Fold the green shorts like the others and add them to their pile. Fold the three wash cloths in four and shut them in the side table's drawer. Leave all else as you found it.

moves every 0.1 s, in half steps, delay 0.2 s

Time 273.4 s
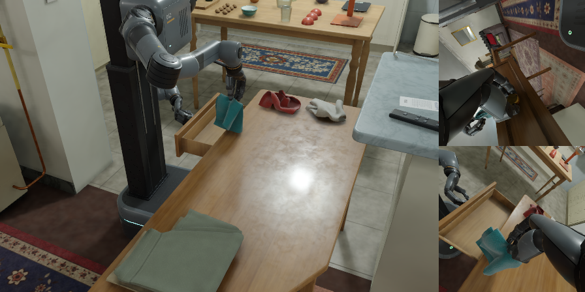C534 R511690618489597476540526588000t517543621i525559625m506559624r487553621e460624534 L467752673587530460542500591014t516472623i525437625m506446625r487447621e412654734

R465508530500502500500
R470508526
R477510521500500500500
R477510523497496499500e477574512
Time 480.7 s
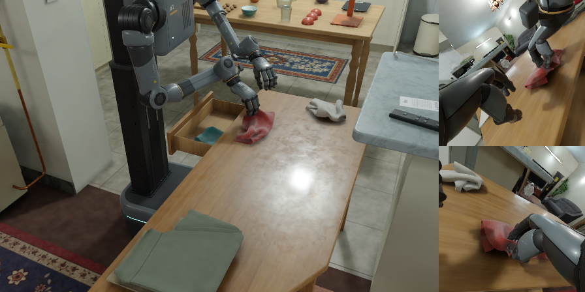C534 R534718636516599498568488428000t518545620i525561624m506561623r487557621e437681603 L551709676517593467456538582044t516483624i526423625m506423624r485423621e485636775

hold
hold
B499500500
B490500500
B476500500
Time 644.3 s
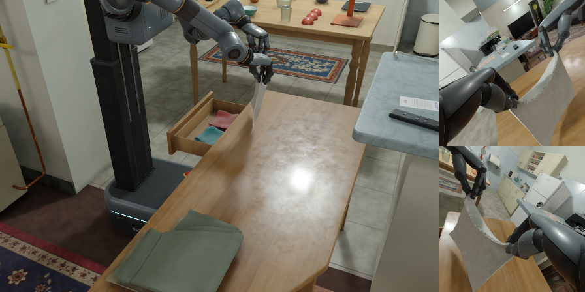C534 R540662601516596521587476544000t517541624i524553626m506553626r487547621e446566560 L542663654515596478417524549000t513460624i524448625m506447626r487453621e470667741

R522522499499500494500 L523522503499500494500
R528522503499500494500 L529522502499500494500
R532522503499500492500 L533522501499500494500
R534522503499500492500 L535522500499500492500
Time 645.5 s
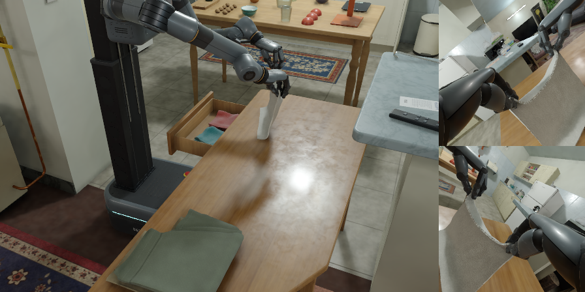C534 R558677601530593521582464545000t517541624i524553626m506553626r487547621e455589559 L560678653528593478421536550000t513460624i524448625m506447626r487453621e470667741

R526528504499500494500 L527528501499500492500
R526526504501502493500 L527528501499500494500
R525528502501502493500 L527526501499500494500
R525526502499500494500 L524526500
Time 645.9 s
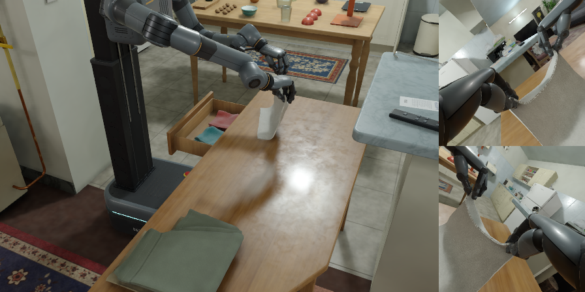C534 R564683601534592520580460545000t517541624i524553626m506553626r487547621e456601560 L566684653534591478423540550000t513460624i524448625m506447626r487453621e470668739

R525526502498500495500 L524526500500500496500
R525524502499500494500 L524524500499500494500
R523524503499500494500 L524526500
R522524501499500494500 L524526500498500496500
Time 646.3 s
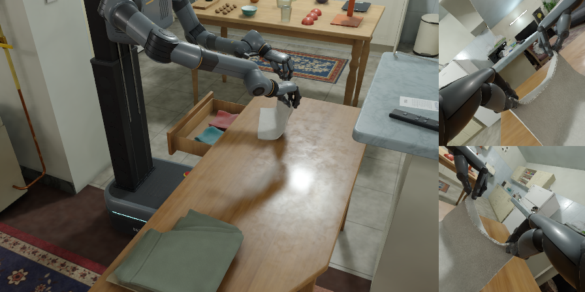C534 R571689600538590520578457545000t517541624i524553626m506553626r487547621e456619563 L572690653537590478425543550000t513460624i524448625m506447626r487453621e471668737

R526522504499500494500 L524524500499500494500
R523524503500500496500 L522524501
R520520502500500496500 L520522502500500496500
R518518501 L519520503
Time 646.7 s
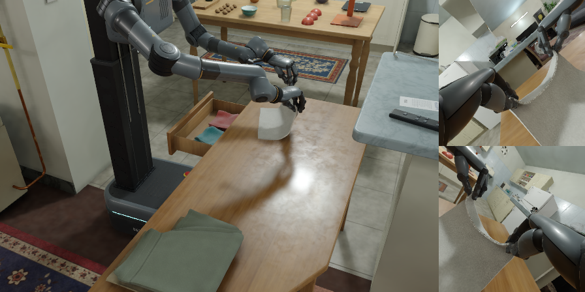C534 R576694600541589520577454545000t517541624i524553626m506553626r487547621e456630570 L577695653540589478426546550000t513460624i524448625m506447626r487453621e473668734

R514514503498500496500 L513516501498500496500
R510510502 L510510502
R505506502499502498500 L505506502499498498500
hold
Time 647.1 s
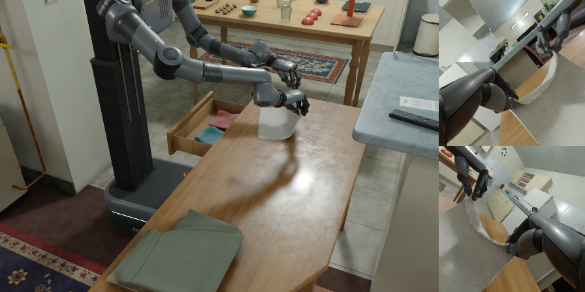C534 R578698600543588520576453545000t517541624i524553626m506553626r487547621e458634575 L580698653542588477427548550000t513460624i524448625m506447626r487453621e473668732

hold
hold
hold
R495500502 L497502503500502500500
R488500503499502498500 L493502503
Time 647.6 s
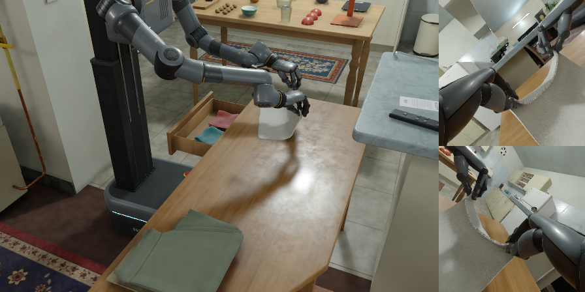C534 R579698600544588520576452544000t517541624i524553626m506553626r487547621e459635576 L581699653543588478427548549000t513460624i524448625m506447626r487453621e473669731

R484502503499504498500e485482471 L489502505501504497500
R478502505497504499500e487474466 L485502505
R477500508497506497500 L481504506501504497500
R472504510499506498500 L481504506501506497500
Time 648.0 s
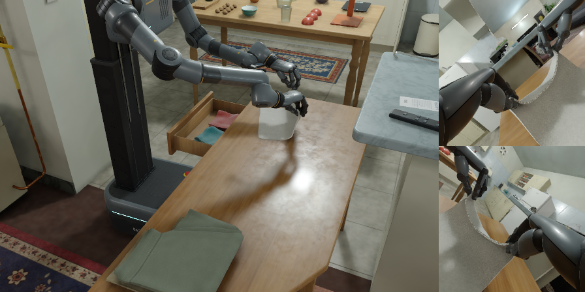C534 R577698600545587519576452543000t517541624i524553626m506553626r487547621e457633573 L579699653543587477428548550000t513460624i524448625m506447626r487453621e472669732

R469504509499506498500 L479504507501506497500
R467506504497506499500e517426484 L477506508501504497500
R467508499497506499500e508446488 L476506506501504497500
R468508501 L476506506
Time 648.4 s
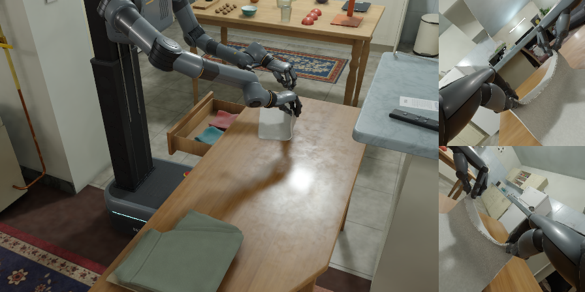C534 R572699601547587516577451541000t516541624i524553626m506553626r487547621e458621566 L575699654544587477431549553000t513460624i524449625m506447626r487453621e469669735

R470508502499502498500 L476506504501502497500
R472508506 L474508505
R470510507 L472510506
R471508508 L472512506
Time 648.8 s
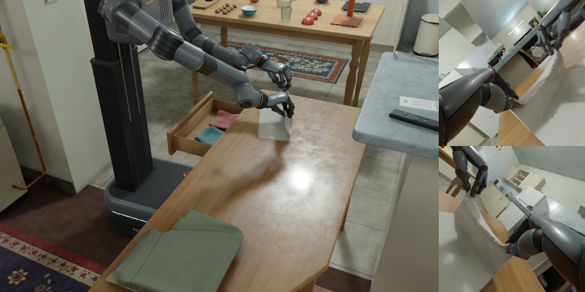C534 R565700601549586513577450539000t516541624i524553626m506553626r487547621e459613564 L570700655545586476433550555000t513460624i524449625m506447626r487453621e465670737

R472510506 L474512505499500498500
R472512506 L474512505
R472514506499500498500 L474514505
R474514505 L476516504499500498500
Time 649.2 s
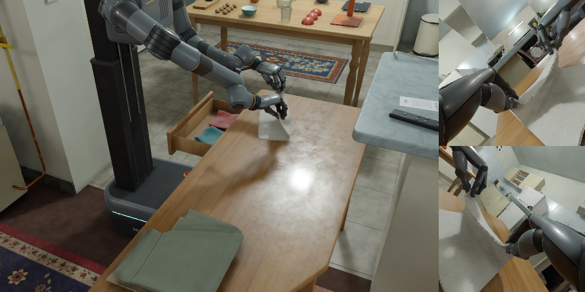C534 R558702602549586513577450539000t516541624i524553626m506553626r487547621e456612561 L563703656546586476434550555000t513460624i524449625m506447626r487453621e456671737

R476518504499500498500 L476520506
R476520506 L478520505
R478522505 L480520504499500498500
R478522505499500498500 L480522504
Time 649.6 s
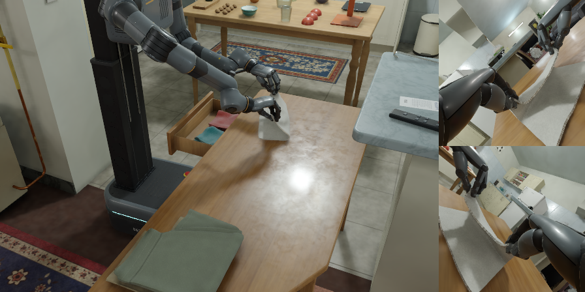C534 R553705603550585513577449539000t516541624i524553626m506553626r487547621e454613560 L558706656546585476434551555000t513460624i524449625m506447626r487453621e451672736

R478524505 L482524504499500498500
R482524504501500497500 L485524505
R486524504 L486526504499500498500
R489522505499500498500 L488526503
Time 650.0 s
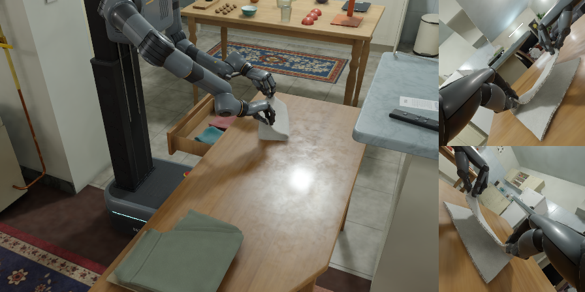C534 R548710603552585513576448539000t516541624i524553626m506553626r487547621e451618559 L553711657547585476435552555000t513460624i524449625m506447626r487453621e444673734

R491518504 L492520501499500498500
R493514503 L495514504
R497508503 L499508503
hold
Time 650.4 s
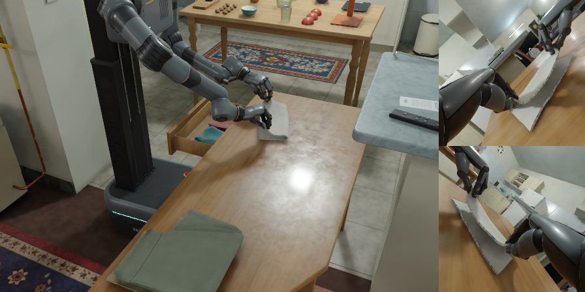C534 R545714603552584513575447539000t516541624i524553626m506553626r487547621e450620559 L551715657548584476435553555000t513460624i524449625m506447626r487453621e441673731

hold
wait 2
L499502503
R500504500 L499504503
R500508500 L499508503
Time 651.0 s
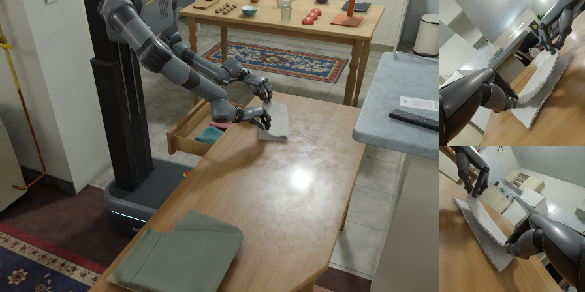C534 R545715604552584513575447539000t516541624i524553626m506553626r487547621e450621560 L551716657548584476436553555000t513460624i524449625m506447626r487453621e441673730

R499512503 L498514501
R499514503 L496516502500498500500
R499518503 L496518502
R499520503501502497500 L496520502
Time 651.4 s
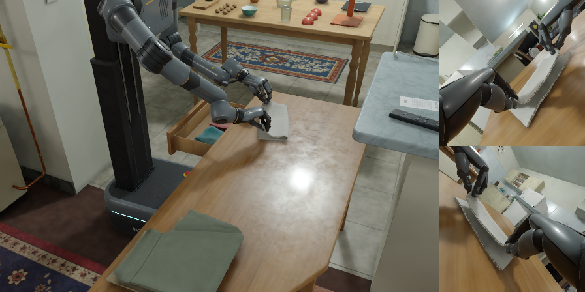C534 R545717604552584513575447539000t516541624i524553626m506553626r487547621e450623560 L550718657548584476435553555000t513460624i524449625m506447626r487453621e439673728

R499518503 L498520501
R499516503 L498516501
R500512500 L498512501
R499510503 L499510503
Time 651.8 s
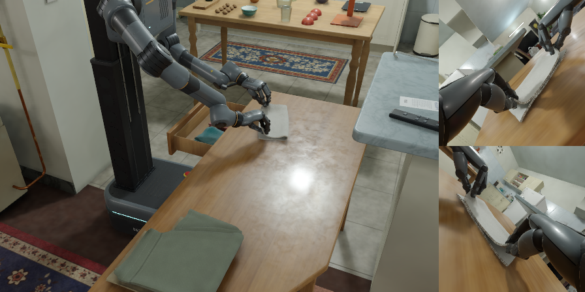C534 R545721604553584513575446538000t516541624i524553626m506553626r487547621e450626562 L549722657548584476435553555000t513460624i524449625m506447626r487453621e438673726

Re503498503
R501502502
L501502502
hold
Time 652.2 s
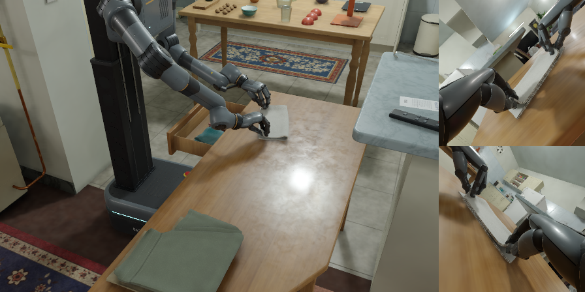C534 R544723604553584513575446538000t516541624i524553626m506553626r487547621e450627563 L549723657549584476435553555000t513460624i524449625m506447626r487453621e438673725

Rt505533483 Lt508464482
R503498503502498504500t504524488i499484493m500492495r500503500 L504498498499502503500t507473488i499514494m500508495r500496500
R508496503502498505500t502511496i499493497m500496498r500504500 L507496497498502505500t505486495i499507497m500505497
R508496503502498505500t501495499i501505499m500506498r499507500 L508496499498502505500t504503499i501495499m500496498r499491500
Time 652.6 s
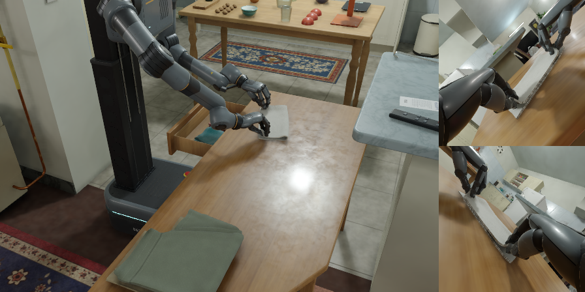C534 R545723604553584513575446538000t516541624i524553626m506553626r487547621e450627563 L549724657549584476435553555000t513460624i524449625m506447626r487453621e438673725

R506496504502498505500t500499500i500501499m500501499 L504498500498504505500t504499499i500499499m500501498r500497500
R503496503502498505500t501493500i501505498m500507499r499508500 L500498500498504505500t504504499i501494499m500496499r499493500
R500496500502498505500t501495500i500503499m500503500r500505500 L499498503499502507500t503502499m500498499r500497500
R495498498503496507500t501489500i501509499m500508500r499508500 L496498506497502508500t502508499i501490499m500492500r499492500
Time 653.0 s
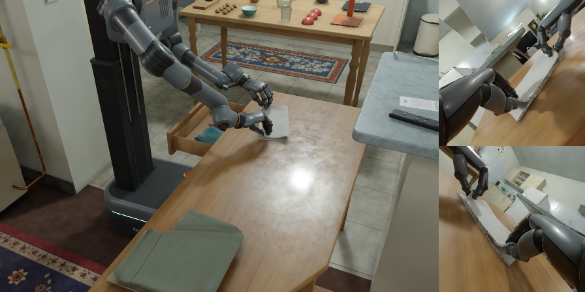C534 R546722604549586516577449538001t516538623i524556625m506556624r487554621e451626563 L550723656545586474434551555001t516462624i524445625m506445624r487446621e443673730

R489498496503496507500t500489500i501511500m500510500r499509500 L491500510496504506500t500512500i501488500m500489500r499488500
R488500497503498507500t500492500i501508500r499509500 L490502513498504505500t499510501i501491501r499491500
R487500495502498505500i500504501m500505500 L490500513499504507500r499494500
R487496495502498504500 L488498512r500498500
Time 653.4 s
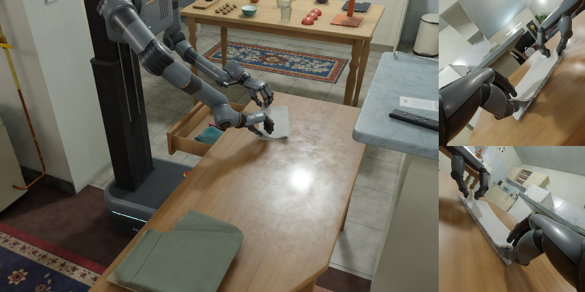C534 R545722603545587518578452539018t517529624i525564624m506563624r486562621e451625562 L549722657540587472433549556015t518469623i525436624m506438624r486438621e445672735

R487490495t499499500 L490492511499502503500
R490484498501500502500 L491486508
R492480497 L492480508e502496519
R494474501 L494474507e503494521
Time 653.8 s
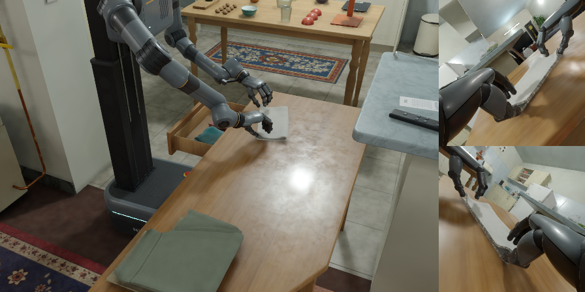C534 R542721602542588520579453539026t517526623i525568625m506568624r486568621e449623560 L547721659537588470432547557026t517475624i525432625m506432624r486432621e446671741

R495466498 L496468506e504494520
R496458500 L498460505
R496458502 L497460503
R499472503 L497474503
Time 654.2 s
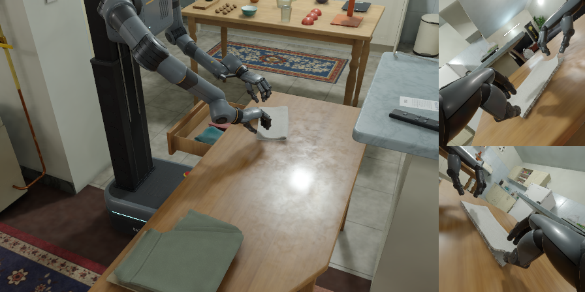C534 R540715601542588520579453539026t516525623i525568625m506568624r486568621e448618557 L545716660537588470433547557026t517475624i525432625m506432624r486432621e446669746

L499492503
hold
hold
hold
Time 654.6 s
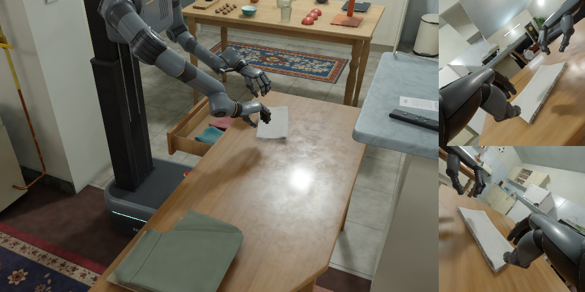C534 R540709601542589520579454539026t516525623i525568625m506568624r486568621e447613555 L545710661537588470433547557026t517475624i525432625m506432624r486432621e447668749

hold
R500500504
R497504512503496501500
R492508521503494501500
R485510531505492502500
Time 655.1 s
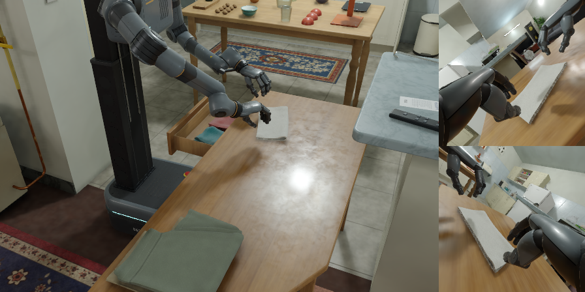C534 R540709601542589521579453539026t516525623i525568625m506568624r486568621e447613555 L545710661537588470433547557026t517475624i525432625m506432624r486432621e447668749

R481512541506490504500
R473516549507486506500
R470516557509484505500
R464518562509484505500e478538501
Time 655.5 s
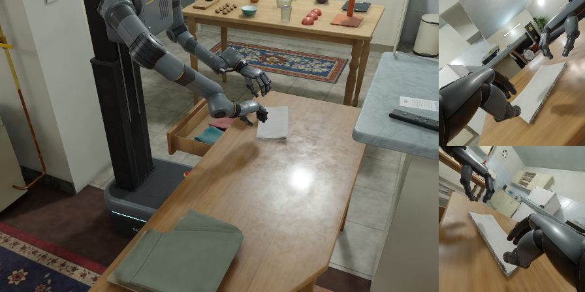C534 R536711608538589527578454543026t516525623i525568625m506568624r486568621e446616555 L545710661537588470433547557026t517475624i525432625m506432624r486432621e447668749

R458520569508482508500e475542502
R452518571508480509500e473544503
R448518571508482509500e469544505
R445518568506484508500e465544504
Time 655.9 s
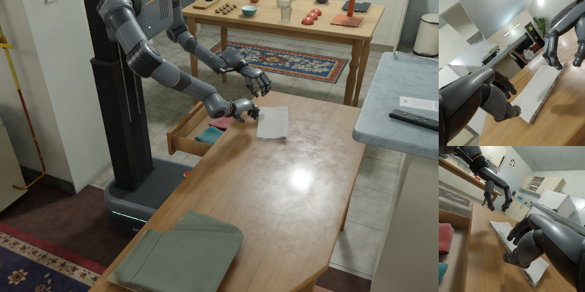C534 R527715622529588536574455551026t516525623i525568625m506568624r486568621e442623556 L545710661537588470433547557026t517475624i525432625m506432624r486432621e447668749

R444516566504484509500e464544507
R445514563500486509500e462544508
R445510559499488507500e458540510
R450508550496492506500e455540511
